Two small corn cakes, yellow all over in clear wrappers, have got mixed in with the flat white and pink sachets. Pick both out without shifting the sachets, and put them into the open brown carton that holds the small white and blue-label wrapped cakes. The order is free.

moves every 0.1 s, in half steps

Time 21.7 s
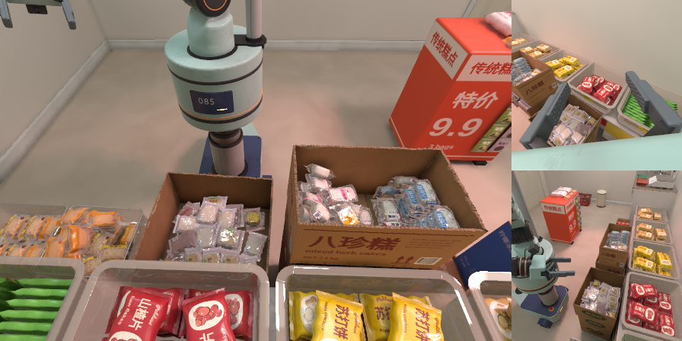C550 R409544374546526415418475448080e440463461

R500500500500500500482
R504506501
R510514500501498502500
R518530500503496505500
R527544498505494505500
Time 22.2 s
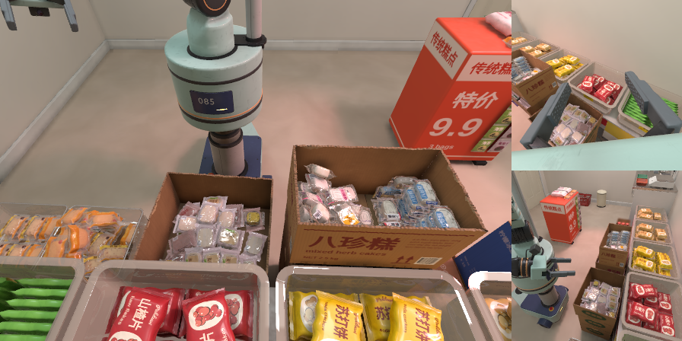C550 R410545374546527416419474447071e439463460

R540566497508490508500
R554592496512486511500
R568612498513484515500
R577626497514482518500
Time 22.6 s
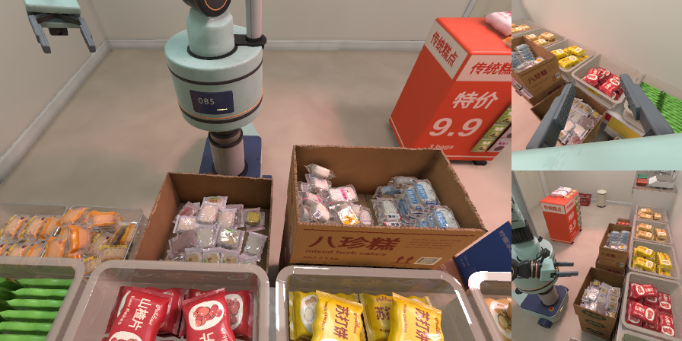C550 R417558374550534420424473441062e436465456

R579630498516482518500
R579632498516480518500
R579634498516480518500
R579632498516480518500
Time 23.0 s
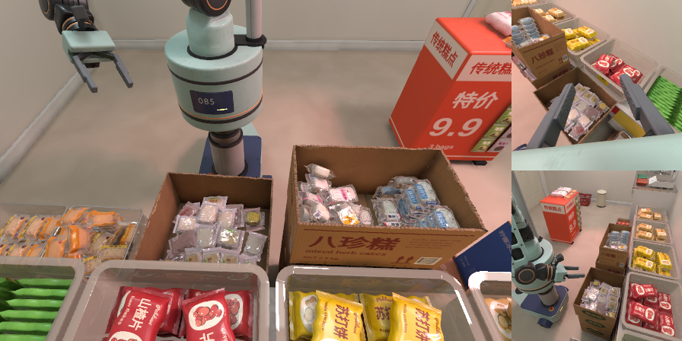C550 R429578373554545428433471432062e431469447

R579632498516480518500
R579632498516482518500
R578632500516482518500
R578632500516482518500
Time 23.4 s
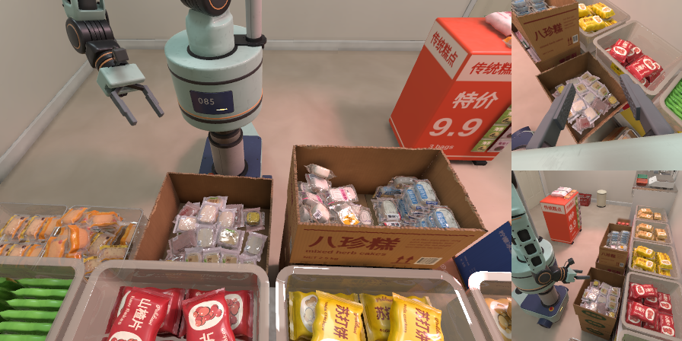C550 R441599373556555438443471423062e427476434

R576630499516482518500
R576632499516480518500
R576632499516480518500
R576632499516480518500
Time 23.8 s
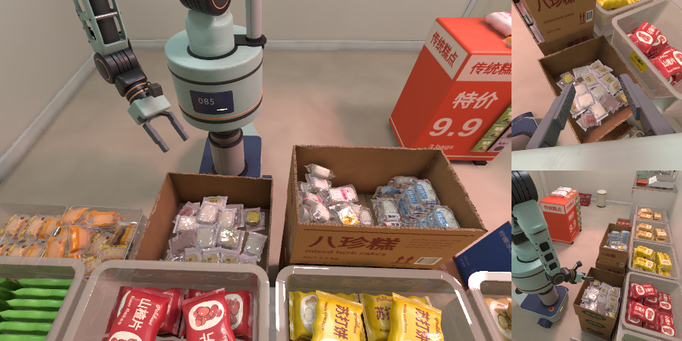C550 R452617372556564448453473416062e426487419

R576630499516482518500
R576630499516482518500
R574630501516482518500
R574630501516482518500
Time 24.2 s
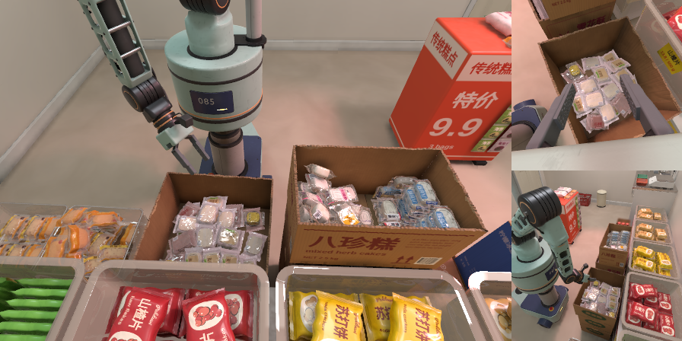C550 R465640372554574461466477409062e430501403

R574630501516480518500
R574630501514480518500e571600418
R572630500514482518500e575602425
R569630502514482518500e580604432
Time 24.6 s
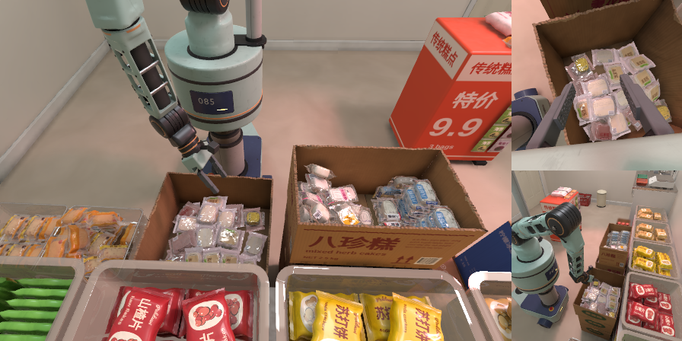C550 R476661372550582473478482404062e440517390

R565628503514482518500e582602441
R562624506514482518500e579602451
R556616507512484517500e575596460
R548606507513486515500e569588469
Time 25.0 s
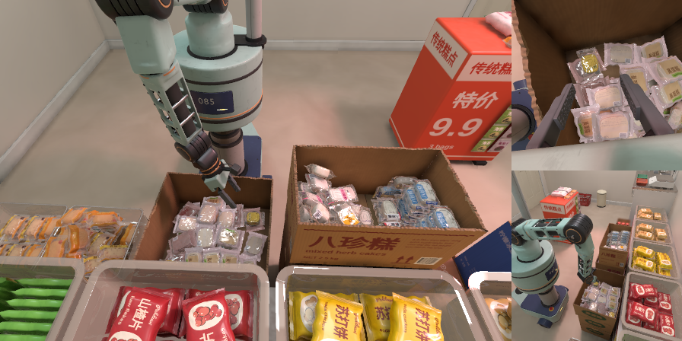C550 R486680373544588484488488401062e452533381

R536580506509490512500e552568479
R519548505
hold
hold
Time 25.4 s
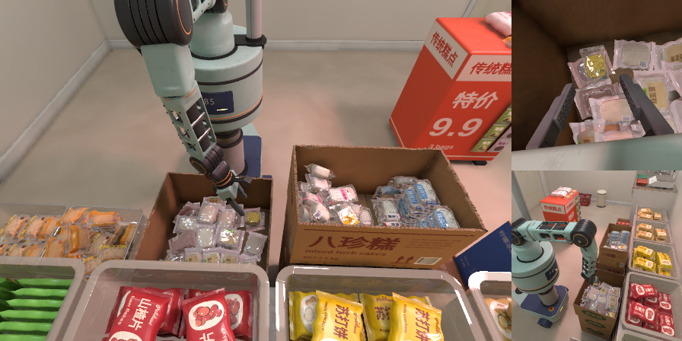C550 R491691374540591490493492401062e459542379

hold
R500502500500498500500
R506518499
R515536497500496500500
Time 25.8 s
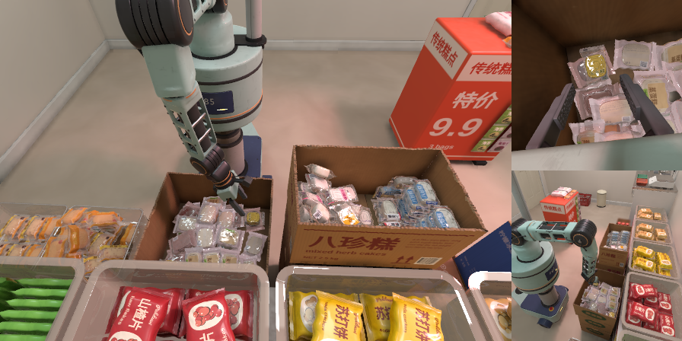C550 R491691373540591490494492401062e459542379

R523560497500496502500
R530574497500496502500
R530574497500496502500
R528568496
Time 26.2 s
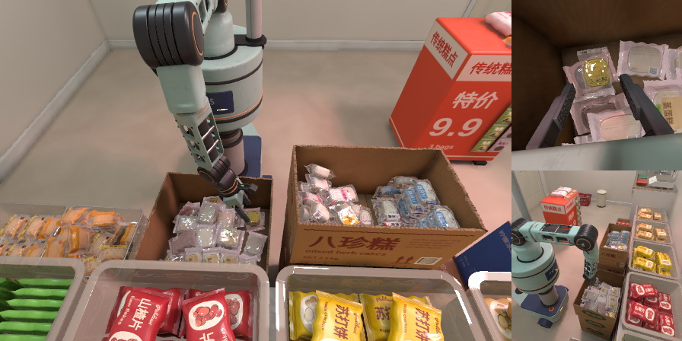C550 R495701373540591491496492400062e463552377

R524556495
R521546497
R515532497
hold
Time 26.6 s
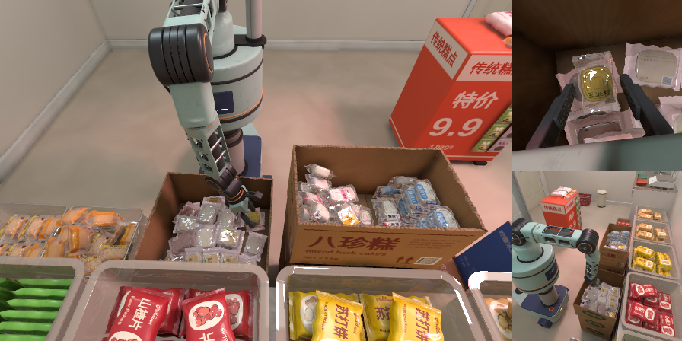C550 R498709372540591491497492400062e467560377

hold
R500500500500500500474
hold
hold
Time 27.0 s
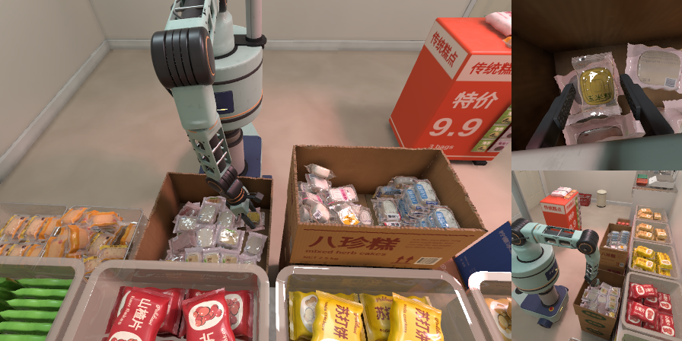C550 R499710372540591491497492400061e467561377

hold
hold
hold
hold
hold
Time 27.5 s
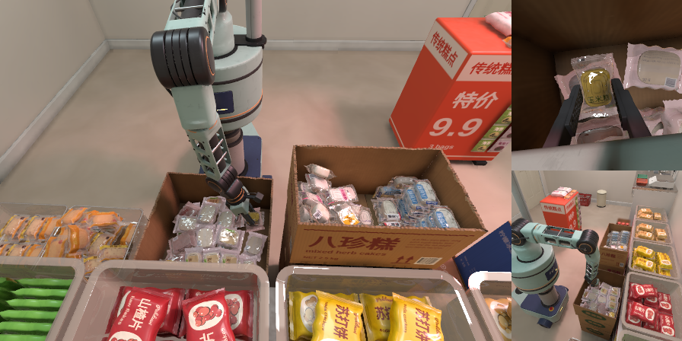C550 R499710372540591491497492400037e467561377

R491480502
R483458504e484458500
R470434503e473434502
R464416506e462416505
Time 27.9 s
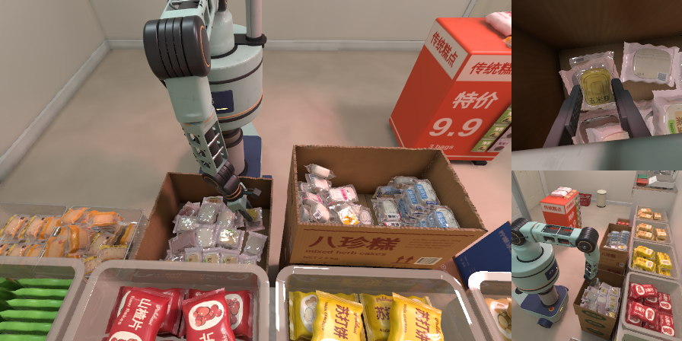C550 R496704373540591491497492400037e465556377

R454398504e446398512
R450380505e438382520
R451368501e433370530
R459360501e433366540
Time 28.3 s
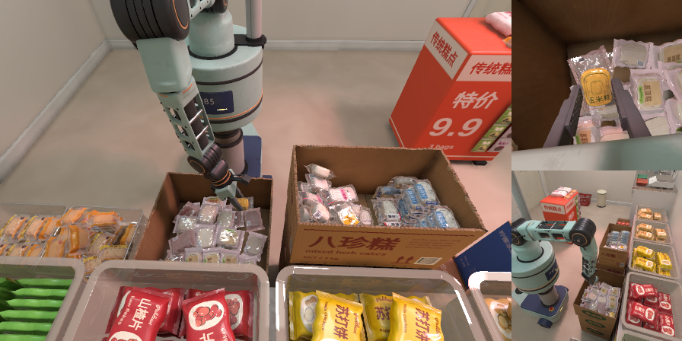C550 R489686373540591491497491400037e457539379

R474358496500506500500e443364548
R489356493500514500500e458364556
R509356488498520500500
R524356485499524498500
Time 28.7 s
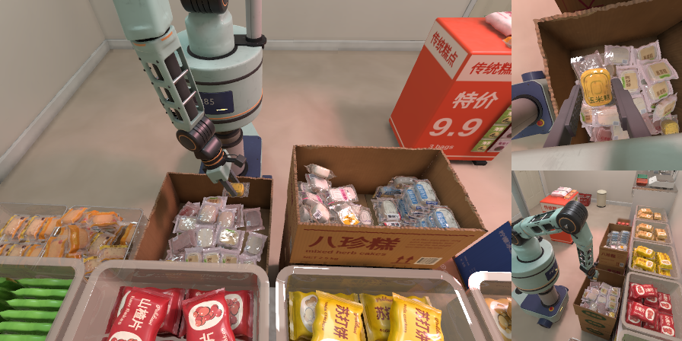C550 R487664371539591487490491401037e451518387

R535358482499526498500
R543360481499528498500
R546362480499528498500e504390579
R550364479498528500500e497398583
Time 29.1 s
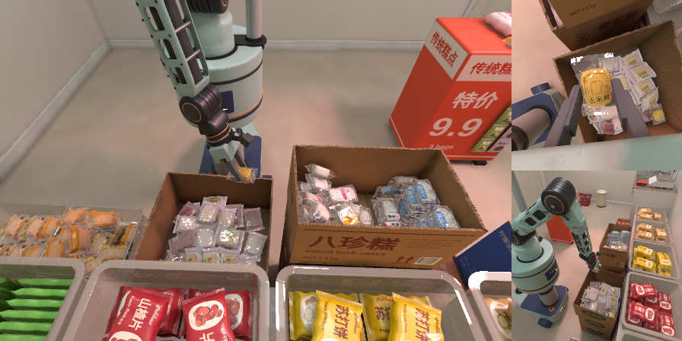C550 R493642368537591481475490404037e452499398

R555366476498528500500e493408583
R564370472498528500500
R577378469499528498500
R586388465499528498500
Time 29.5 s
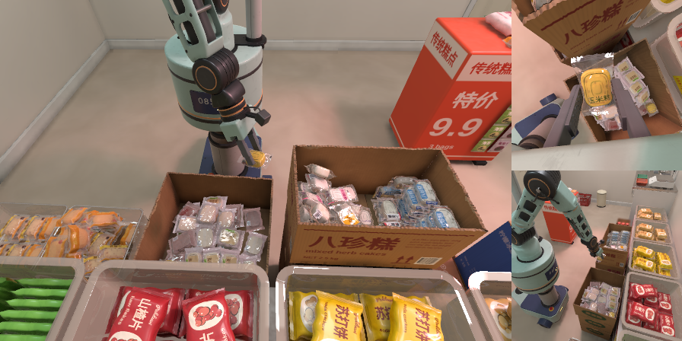C550 R503622364534590474460489409037e452485411

R598404459499528498500
R611416456498528500500
R622434453498528500500
R627448450496528499500
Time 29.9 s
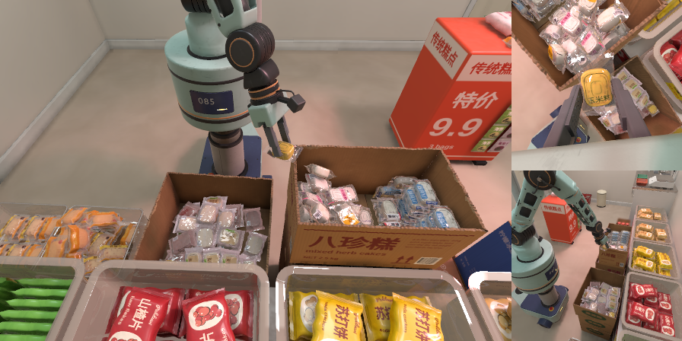C550 R520609357530590469447489416037e461479417

R631466449497528497500
R631478449497528497500
R624488453498526500500
R606494459498524500500
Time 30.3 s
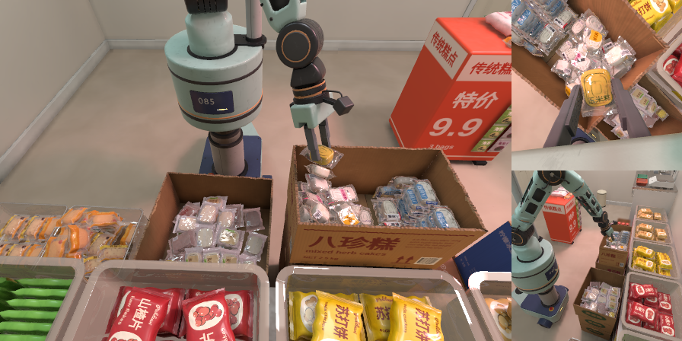C550 R540606349526590464435488425037e479481417

R572496472
hold
R514498493
hold
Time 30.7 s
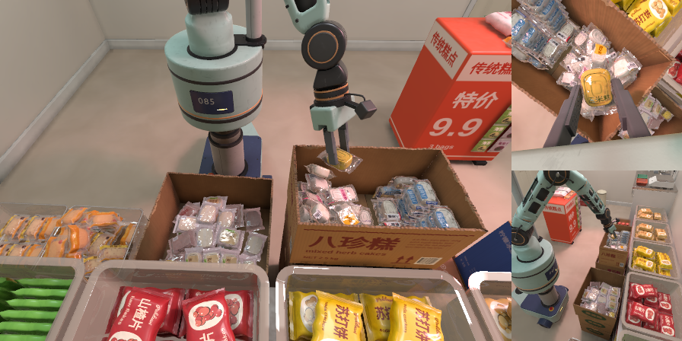C550 R547606347524589462431488428037e487483416

hold
hold
hold
hold
R519504496500502500500
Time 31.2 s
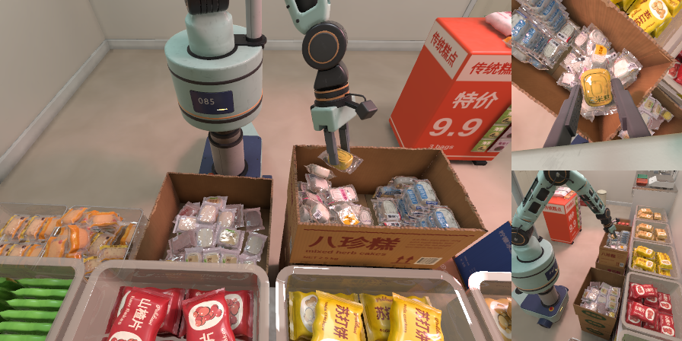C550 R547606347524589462431488428037e488483416

R544510490500504498500
R578518481503506497500e551538477
R605526473505508495500e563554468
R622534469505510495500e573570462
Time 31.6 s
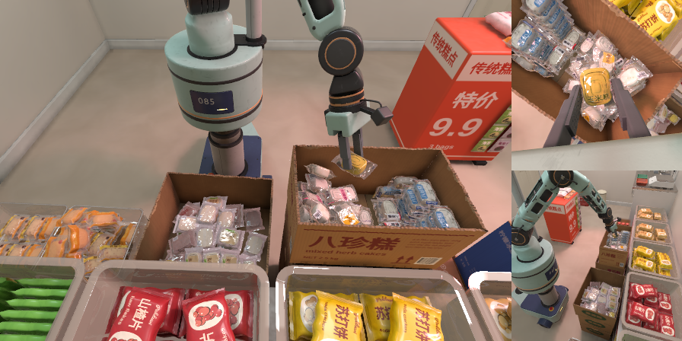C550 R556608344524589462429490430037e493488413

R629544467505510495500e578582457
R621562467505510495500e578592457
R604580467505510495500e574600456
R579600469505510495500e567604458
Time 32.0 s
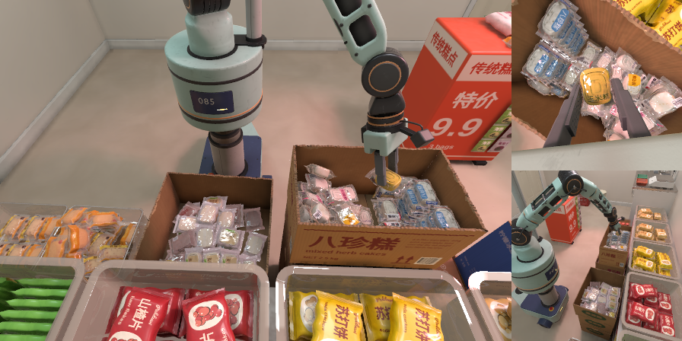C550 R575617339525590464425494434037e505501406

R556612472505508495500e559604460
R537620474504508493500
R524620477504508493500
R517608481503508495500
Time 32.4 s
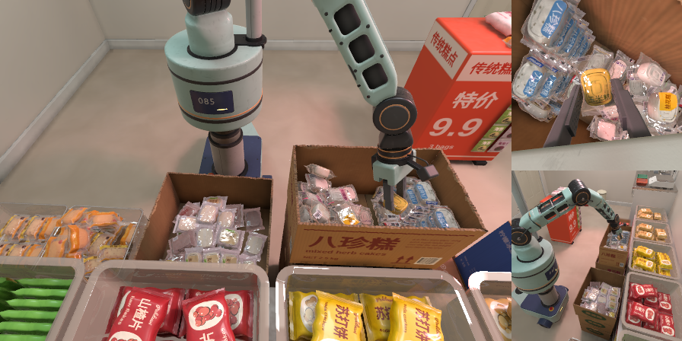C550 R583635335525590466422498437037e513517400

R512592484
R509572486
R509560490500500498519
R506542491
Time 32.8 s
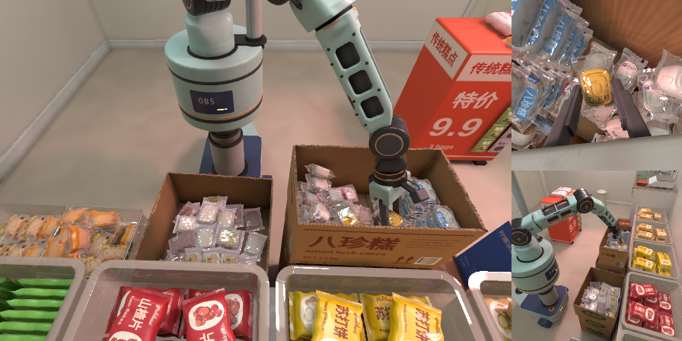C550 R585648332526591466421500439037e517529397

R503526495500500500500
hold
hold
hold
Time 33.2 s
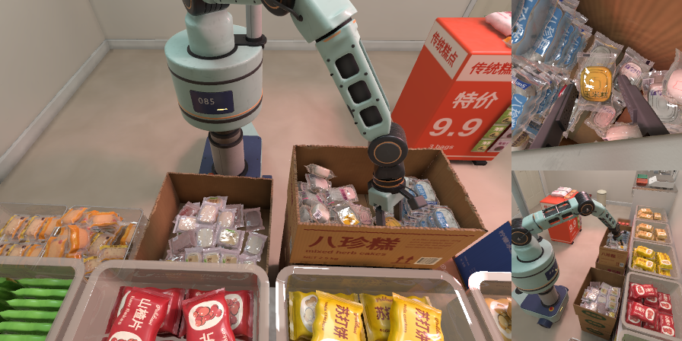C550 R586651332526591466421500439056e517532396

hold
hold
R497478505
R493452511
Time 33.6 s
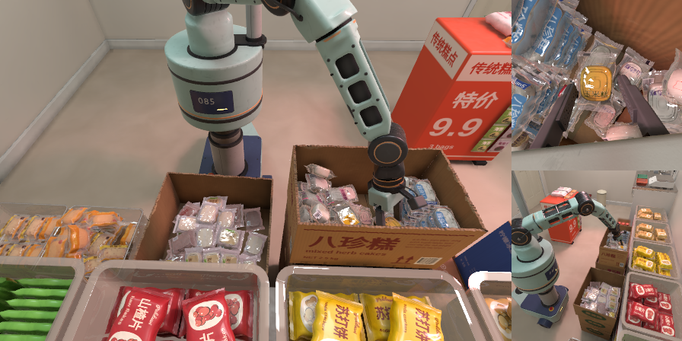C550 R586651332526591466421500439056e517532396

R489420514498502500500
R485398519498506500500
R481378520498510500500e484394543
R478364526498514500500
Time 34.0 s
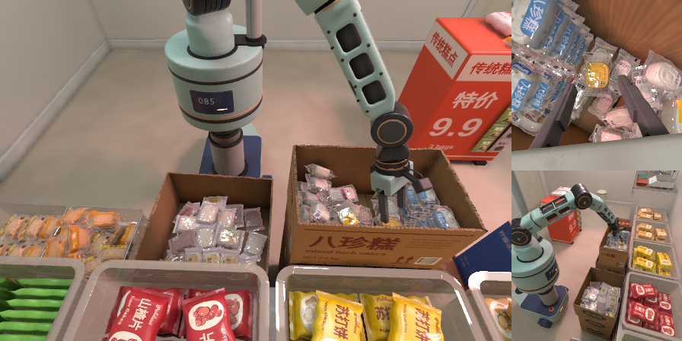C550 R584637334525590465419500441056e515519400

R467358525498516500500
R455360526498516500524
R429374524496516499500
R402394522496516499500
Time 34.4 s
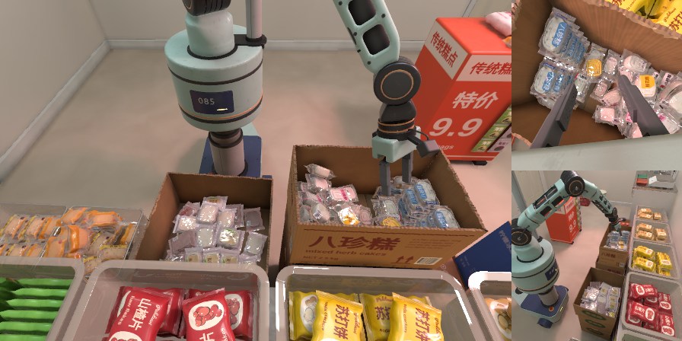C550 R577616338523589461415499448056e510501409

R377426518496516499500
R359454512498516500500
R348478508498516500500
R347490505498516500500
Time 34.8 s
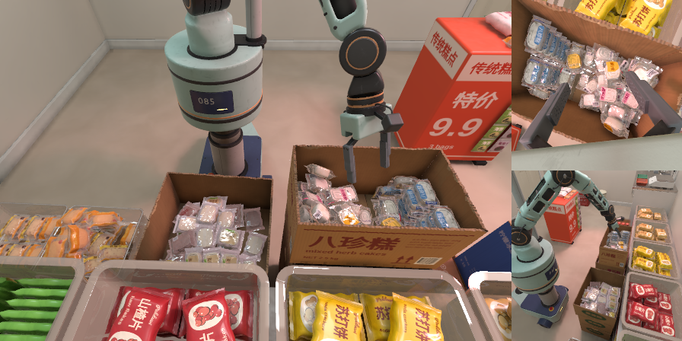C550 R557606340520588458411499455080e500488416

R345496505498516500500
R345500505498516500500
R344502507498516500500
R344504507496516499500
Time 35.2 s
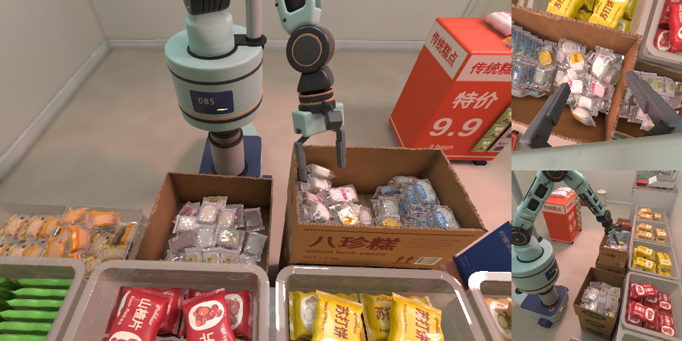C550 R533606340517588455407499463080e492481420

R346510507496516499500
R346520507496516499500
R350532508498516500500e488500497
R352546508498516501500e498512483
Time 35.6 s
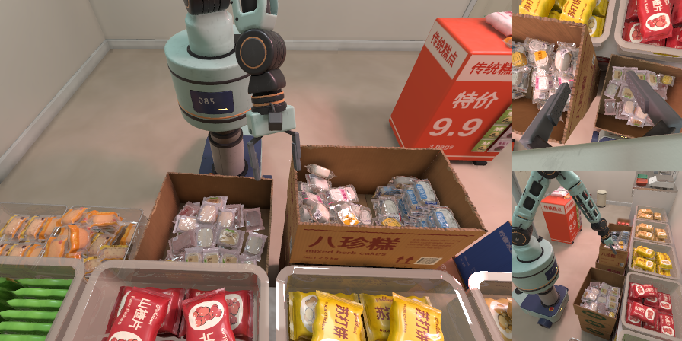C550 R510608341514587452404499471080e488478423

R360562510498516501500e510526467
R364574509496516501500e519542453
R373586509496516499500e526558440
R381598509496516499500e527574428
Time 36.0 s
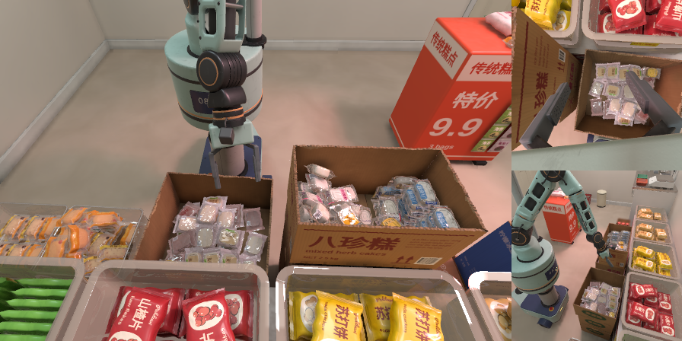C550 R488619342510586450402499479080e490484416

R391606511496516499500e525586420
R398612513496516501500
R400614514496516501500
R400616514496516501500
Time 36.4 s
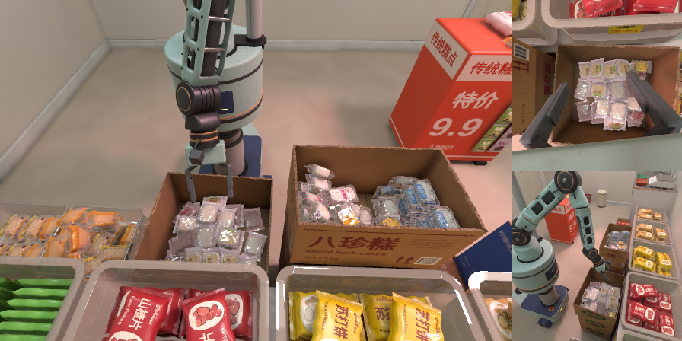C550 R472636344506585448401499488080e493498403

R400616514496516499500
R401618512496516499500
R403618510496516499500
R406620505496516499500
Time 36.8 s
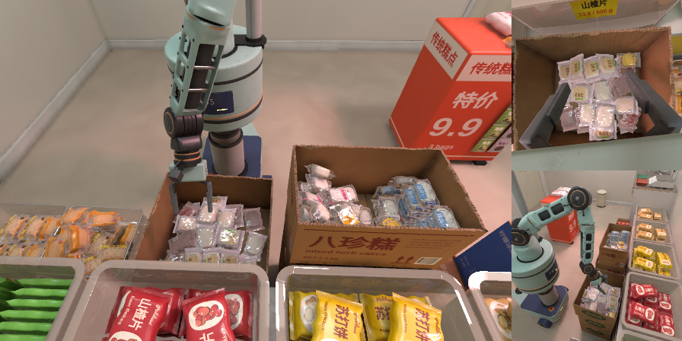C550 R457655345501584446400499496080e491517390

R411622495496514499500
R420622483496514499500
R431622469496514499500
R444616458498514500500
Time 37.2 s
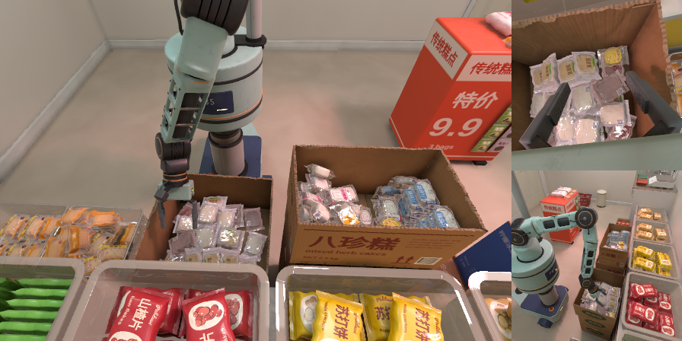C550 R444674343498583444400500504080e484537381

R456604453498514500500
R468586453498512500500
R481558467
hold
